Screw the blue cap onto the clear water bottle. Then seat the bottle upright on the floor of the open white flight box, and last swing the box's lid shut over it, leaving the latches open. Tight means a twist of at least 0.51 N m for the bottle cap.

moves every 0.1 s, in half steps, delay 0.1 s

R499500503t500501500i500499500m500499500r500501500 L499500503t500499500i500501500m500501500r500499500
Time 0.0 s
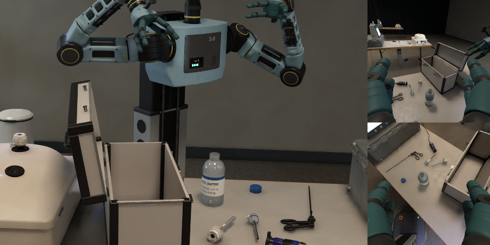C516 R482579743551573454428507432112t519434631i519566631m481566631r481434631e403594782 L575558793460507409408495540112t519566631i519434631m481434631r481566631e616625866

R508502498500496500500t500512500i500488500m500488500r500512500 L499506498502500499500t500496501i500506502m500506502r500494502
R521508489498490501500 L499518494504500498500t500483505i500526506m500526506r500474506
R551520472499476503500t500511500i500489500m500489500r500511500 L499540480509500495500t500495502i500508503m500508503r500492503
R583534451498460505500t500510499i500490499m500490499r500510499 L500568466516498492500t500483503i500527503m500527503r500473503
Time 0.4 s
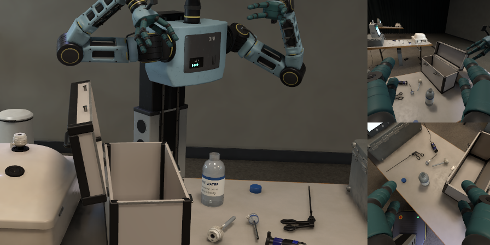C516 R484580742552573456430507429095t519445631i519556632m481556632r481444632e403594781 L574560792460508409408495540096t519557634i519445635m481445635r481555635e615625866

R608546435496446506500t500511500i500490500m500490500r500510500 L501590454521498489500t500506497i500491496m500491496r500509496
R622552426496440506500t500511500i500489500m500489500r500511500 L503600449523498488500t500494500i500510500m500510500r500490500
R627554423496438506500t500512500i500489500m500489500r500511500 L503604449525498487500t500509497i500487496m500487496r500513496
R628554425496438506500t500505500i500489500m500489500r500511500 L501604450525498487500t500506498i500489497m500489497r500511497e489518501
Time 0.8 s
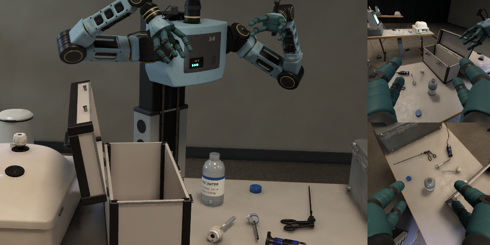C516 R501587731559576472453504412072t519457631i519545631m481545631r481455631e407590768 L575574784461521410408496539086t519554634i519451635m481451635r481549635e614628869

R627556428494438505500t500505500i500496500m500496500r500504500 L499604451525498487500
R629560431494438505500t500503500i500496500m500496500r500504500 L499602451525498487500
R625568442494440505500t500504499i500495499m500495499r500505499 L499602451525498487500
R625582458496442505500t500513498i500480497m500480497r500520497 L501602450525498487500
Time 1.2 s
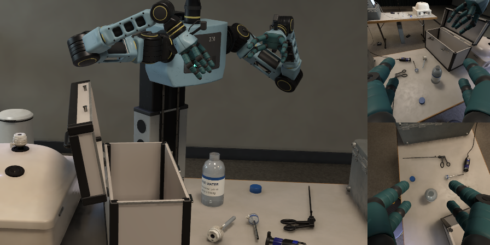C516 R522597719562578494488502401058t519463631i519538631m481538631r481462631e421588747 L575592775464536414407497537104t519561632i519440632m481440632r481560632e612631869

R614598482496448505500t500506499i500492499m500492499r500508499 L501602450523498488500
R601612509496454505500t500498500i500502500m500502500r500498500 L501600450523498488500
R584622533495460503500e560530467 L499600451523498488500e486510469
R571626551496466502500t500495501 L499600451525498487500e484510465
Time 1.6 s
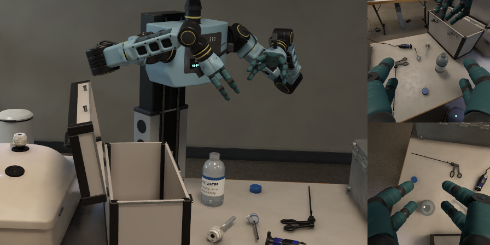C516 R541613716559580511518501402045t519468630i519530630m481530630r481470630e438593733 L575610766468550420407498536105t519561632i519440632m481439632r481561632e611632866

R562628560496472502500 L499596454523498488500
R557630567498474501500 L499588455521498489500
R555632568498474501500 L500572464518498491500
R556632570498474501500 L501550475512498494500
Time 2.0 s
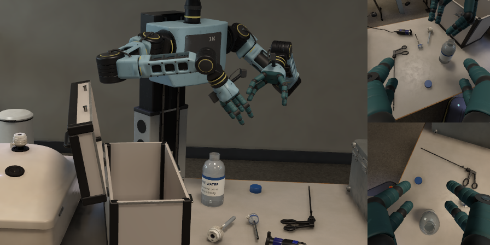C516 R552635726555581520535500406053t519465631i519535631m481535631r481465631e446598730 L575627758472562427406499535105t519561631i519439632m481439632r481561632e608634861

R555630568497474504500 L501528488
R556630570497474504500
R556630570499474503500
R555630568498476501500 L499500503500500500500
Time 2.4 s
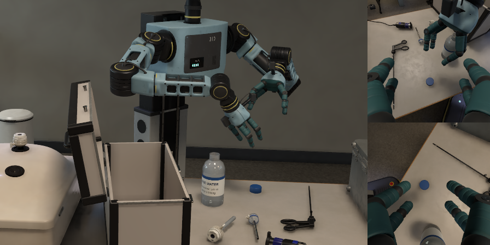C516 R561657737550582528549500413054t519465631i519535631m481535631r481465631e456607728 L576632755474566429406500534105t519561631i519439632m481439632r481561632e608634858

R553626560498478501500
R547618548498482501500
R538596534
R526570520
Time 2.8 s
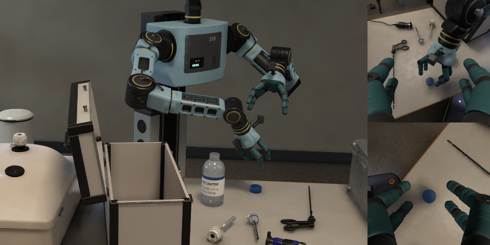C516 R570678746545583534559501419054t519465631i519535631m481535631r481465631e469617729 L576632755474566429406500534105t519561631i519439632m481439632r481561632e608634858

R514542509497498499500
R506520504
hold
hold
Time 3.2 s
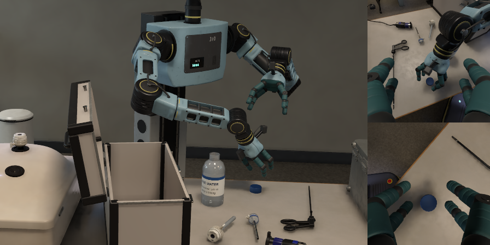C516 R572685748544583534560500420054t519465631i519535631m481535631r481465631e473621731 L576632755474566429406500535105t519561631i519439632m481439632r481561632e608634858

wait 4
L497498504
R497498504
hold
L499498503
hold
hold
R498512501
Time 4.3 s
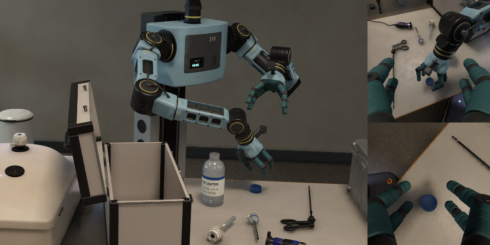C516 R572685748544583534560500420054t519465631i519535631m481535631r481465631e473621731 L575632756474566429406500535105t519561631i519439632m481439632r481561632e608634858

R499526503
R499546503
R499560503
R499562503
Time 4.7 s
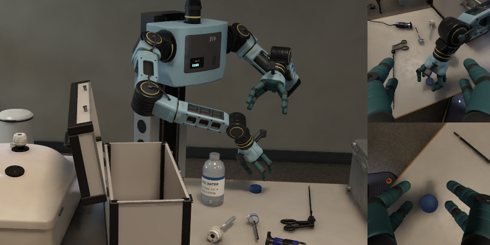C516 R572690748544583534560500420054t519465631i519535631m481535631r481465631e474623732 L575632756474566429406500535105t519561631i519439632m481439632r481561632e608634858

R499554503
R499538503
R498524501
R498512501
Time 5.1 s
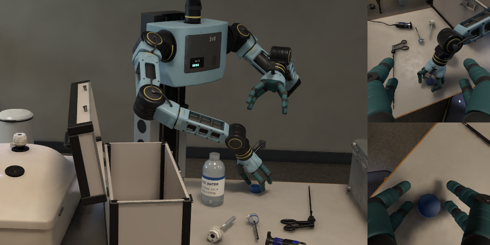C516 R572699748544583534560500420054t519465631i519535631m481535631r481465631e476627734 L576632756474566429406500535105t519561631i519439632m481439632r481561632e608634858

hold
hold
hold
Rt500506500i500494500m500494500r500506500
Rt500512500i500488500m500488500r500512500
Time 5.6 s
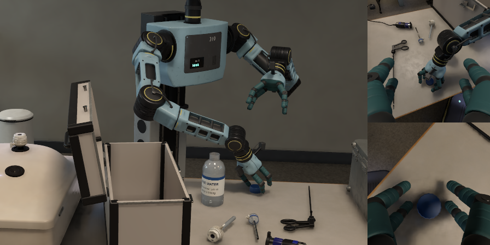C516 R572700748544583534560500420053t519465631i519535631m481535631r481465631e476628734 L575632756474566429406500535105t519561631i519439632m481439632r481561632e608634858

Rt500512500i500488500m500488500r500512500
Rt500504499i500493499m500493499r500507499
Rt500513495i500479493m500478493r500522493
Rt500522490i500466484m500464483r500536483
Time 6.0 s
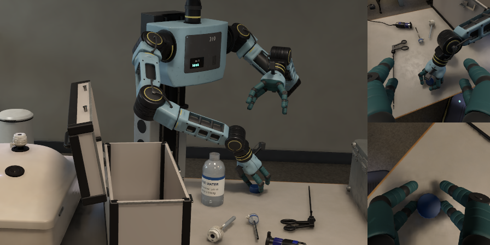C516 R572700748544583534560500420032t519476631i519524630m481527631r481473631e476627734 L575632756474566429406500535105t519561631i519439632m481439632r481561632e608634858

Rt500524489i500465481m500460479r500540479
Rt500512495i500481490m500463483r500536483
R499496503t500487507i500520509m500497501r500503501 L498500501
R498484501t500486507i500521509m500496501r500504501e501488493 L494510501498500501500
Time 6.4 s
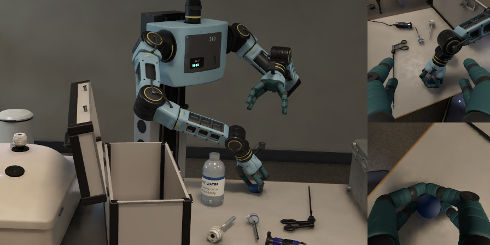C516 R572700748544583534560500420000t519491625i519502622m481525630r481475630e476627734 L575632756474566429406500535105t519561631i519439632m481439632r481561632e608634858

R495466498m500495501r500505501 L485524501494502501500
R480434488m500493500r500507500 L470550499488502504500
R464408478m500492499r500508499 L456572498483502506500
R448392464i500501500r500509498 L446588496480502508500
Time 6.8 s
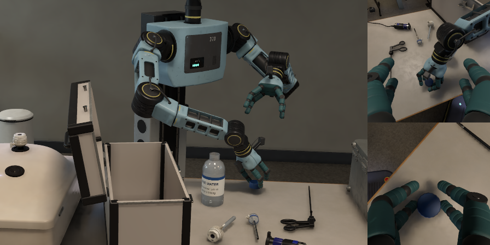C516 R571694747545583533560500420028t519478631i519522631m481526633r481474633e474625733 L573637755472563427406500535105t519561631i519439632m481439632r481561632e606636860

R434390455500498500500m500491498 L442596496478502509500e449558549
R426394448m500490497r500510497 L442598496477502507500e445556546
R424396445501496502500m500489497r500511497 L442600496476502510500
R422398444 L442600496476502510500
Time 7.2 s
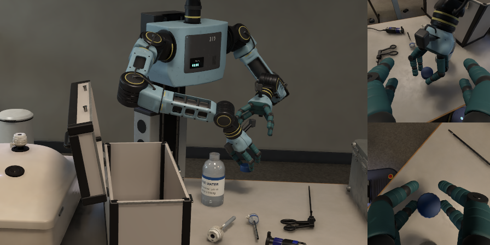C516 R560676739545583533560499420028t519478631i519522631m481526632r481474632e462616729 L563652754469552421407500537105t519561631i519439632m481439632r481561632e599645868

R422396444m500488497r500512497 L444600495476502510500
R419400443503496501500m500487496 L443598494477502507500
R417406439r500513496 L442598492477502507500
R410424434501496502500m500486496r500514496 L443598489477502507500
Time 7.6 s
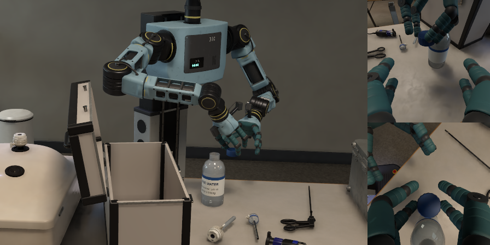C516 R547659729544583534561499421028t519478631i519522631m481526632r481474632e450607729 L554669752465539415408500538105t519561631i519439632m481439632r481561632e590652873

R403444429m500485495 L443592482480502508500
R403468430500496500500r500515495 L450576467485500506500
R411486436m500484495r500516495 L459554456490500503500
R431498450m500484495r500517495 L471532457
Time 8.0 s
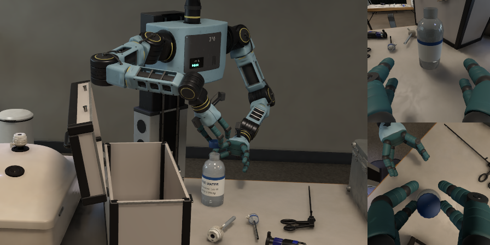C516 R531650717544583534563499422028t519478631i519522631m481525632r481474632e440601733 L544683748463528412408500539105t519561631i519439632m481439632r481561632e586654870

R453500466501498502500m500483495 L482516464498500501500
R474500484r500518495
Rm500482494r500519494 L498500492
Rm500481494
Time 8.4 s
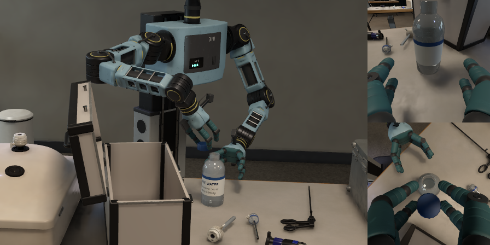C516 R523651711543583535564500423028t519478631i519522631m481525632r481474632e436599734 L541686742462526411408500539105t519561631i519439632m481439632r481561632e584654862

Rr500520494
Rm500480494
Rr500521493 L499500503
R501498502m500479493r500522493 L495498496t500496499i500504499m500504499r500496499
Rm500478493 L488494481
Rr500523493 L480488461t500496500
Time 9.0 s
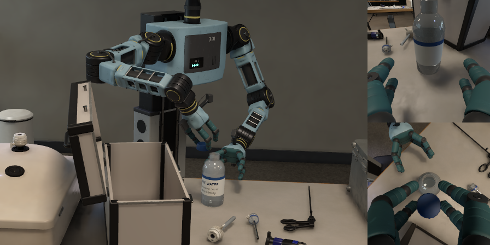C516 R523650711543583535564500423028t519478631i519522631m481525631r481474632e436599734 L541686741462527411408500539102t519559631i519441631m481441631r481559631e583654861

Rm500477492r500524492 L471484439t500496501i500505501m500505501r500495501
L464490422t500499500i500501500m500501500r500499500
Rm500476492r500525491 L461502415
L463510420
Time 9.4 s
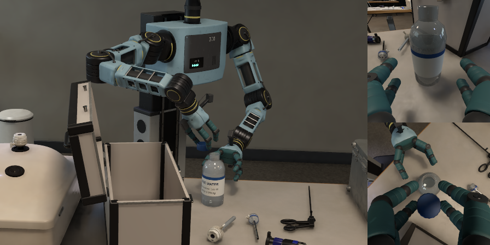C516 R523650711543583535564500423028t519478631i519522631m481525631r481475632e436599734 L537685732462526411408500539094t519555632i519445631m481445631r481555631e580653853

Rm500475492r500526491 L469514431
Rm500474491 L480512447
Rr500527490 L488508463
Rm500473491 L496504479
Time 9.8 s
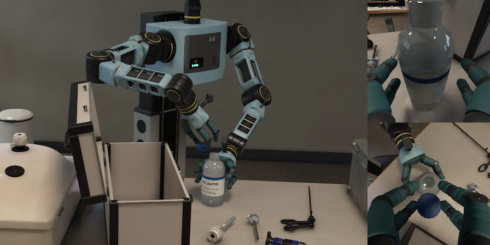C516 R523651711543583535564500423028t519478631i519522631m481525632r481475632e436599734 L531687720462526411408500539096t519556631i519444631m481444631r481556631e576645836

Rm500473490r500528489
Rm500472490
Rr500529489
Rm500471490
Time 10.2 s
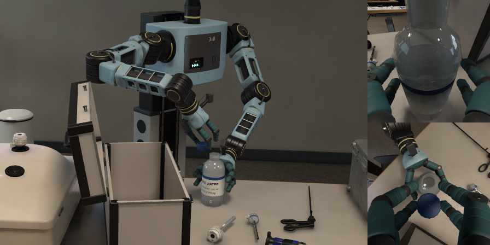C516 R523650711543583535564500423028t519478631i519522631m481525632r481475632e436599734 L530688717462527411408500539096t519556631i519444631m481444631r481556631e575642832

Rm500471489r500530488
Rm500470489
Rm500470488r500531488
Rm500469488
Rr500532487 L500496504
Rm500468487
Rr500533487
Rr500533486
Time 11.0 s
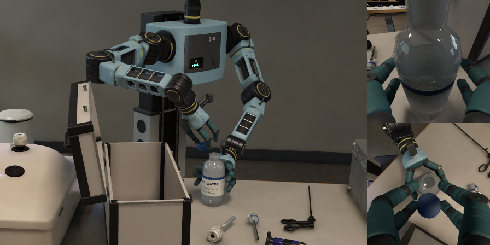C516 R523650711543583535564500423028t519478631i519522631m481525632r481475632e436599734 L530687717462527411408500539096t519556631i519444631m481444631r481556631e575642832

Rm500467486
Rr500534486
Rm500466485r500534485 Lt500494500i500505500m500505500r500495500
Rr500535485
Rm500465484 Lt500494500i500505500m500505500r500495500
Rr500536484 Lt500494500i500505500m500505500r500495500
Rm500464484 Lt500494500i500505500m500505500r500495500
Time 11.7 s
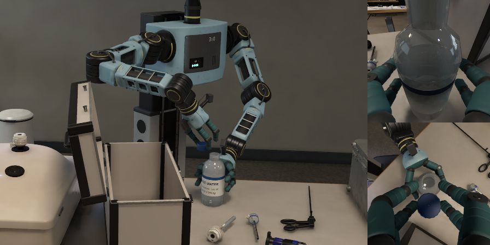C516 R523650711543583535564500423028t519478631i519522631m481525632r481475632e436599734 L530687717462527411408500539085t519550631i519449631m481449631r481551631e575642832

Rm500464483r500536483 Lt500494500i500505500m500505500r500495500
Rr500537483 Lt500494500i500505500m500505500r500495500
Rm500463483 Lt500494500i500505500m500505500r500495500
Rm500463482 Lt500494500i500505500m500505500r500495500
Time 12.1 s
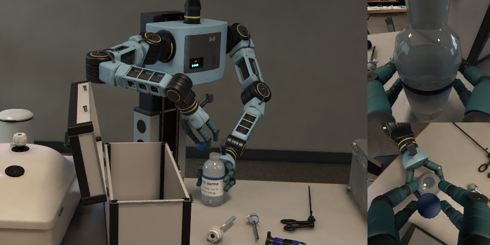C516 R523650711543583535564500423028t519478631i519522631m481525632r481475632e436599734 L530687717462527411408500539074t519544631i519453631m481453631r481547631e575642832

Rm500462482r500538482 Lt500495500i500505500m500505500r500495500
Lt500500501i500501500m500501500r500495500
Rm500461481r500539481 Lr500495500
Lt500494500i500509500m500510500r500491500
Lt500479496i500531495m500531495r500471495
Rm500460480 Lt500467491i500549485m500549485r500453484
